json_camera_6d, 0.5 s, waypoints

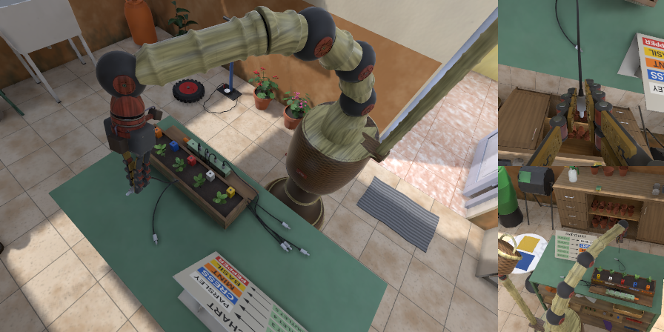R -289 40 599, -21 74 64, 92 38 -13, 12. Base. Camera 920, 9 -54 -84
{"arm": {"position": [-0.289, 0.040, 0.599], "rotation": [0.339, -0.557, 0.759, 0.917, 0.377, -0.133], "gripper": 0.012}, "base": [0.000, 0.000, 0.000]}

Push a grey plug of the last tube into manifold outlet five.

{"arm": {"position": [-0.279, -0.030, 0.487], "rotation": [0.899, 0.165, 0.406, 0.292, 0.466, -0.835], "gripper": 0.000}, "base": [0.000, 0.000, 0.000]}
